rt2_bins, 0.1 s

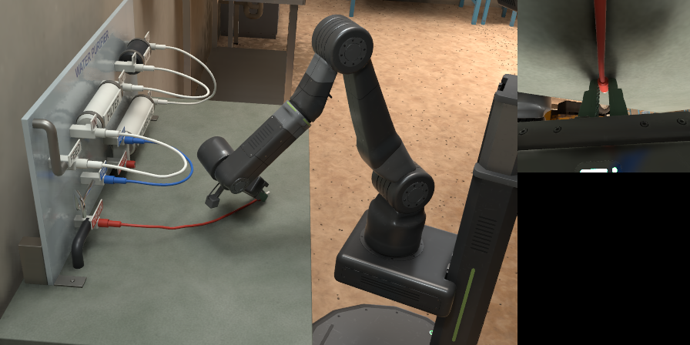R 379 150 16, -19 -64 -74, 96 -28 0, 12. Base. Camera -177 1373 890, 36 -78 -52, -90 -44 5

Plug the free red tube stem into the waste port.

0 129 128 133 128 127 130 255 128 128 128
